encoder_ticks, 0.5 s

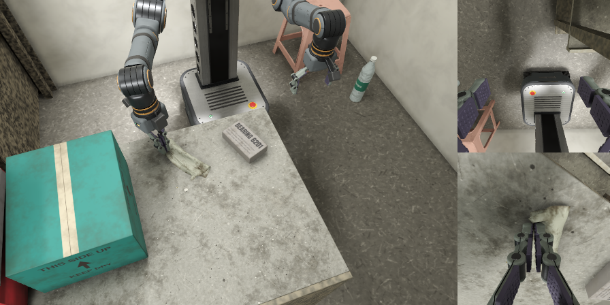R joints 54 21 49 20 -97 -42, 660 -389 817, 16 9 -98, -50 87 0, 1. L joints 45 -16 70 -13 -115 6, 597 96 829, 0 0 -100, 0 -100 0, 106. Torso joints 606. Camera 1212 -388 1590, -52 18 -84, 32 95 1
2664,2288,2607,2272,945,1564,1,2556,1865,2848,1904,734,2115,106,606

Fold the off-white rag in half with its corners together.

2674,2280,2576,2263,966,1560,0,2556,1865,2848,1904,734,2115,106,606
